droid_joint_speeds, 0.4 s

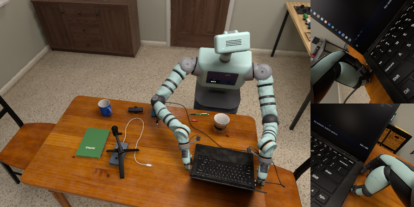R joints 71 45 -47 82 67 -66 76, 694 -131 13, 2 34 -94, 100 -5 0, 21, tips 13 16 105, 13 63 105, 5 37 62. L joints 62 24 -9 74 45 -96 43, 713 222 14, 0 9 -100, -100 5 1, 6, tips 13 -30 104, 17 -49 105, 3 -48 106. Torso joints 123. Base. Camera 1382 -144 1151, -70 -17 -69, -20 98 -4

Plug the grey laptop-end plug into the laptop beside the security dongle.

[0.00, 0.00, 0.00, 0.00, 0.00, 0.00, 0.00, 0.74, 0.000, 0.000, 0.000, 0.002, 0.001, 0.000, 0.000, 0.000, 0.000, 0.00, 0.00, 0.00, -0.01, -0.01, 0.01, 0.00, 1.00, 0.000, 0.000, 0.000, 0.000, 0.000, 0.000, 0.000, 0.001, -0.003, 0.000, 0.000, 0.000, 0.000]
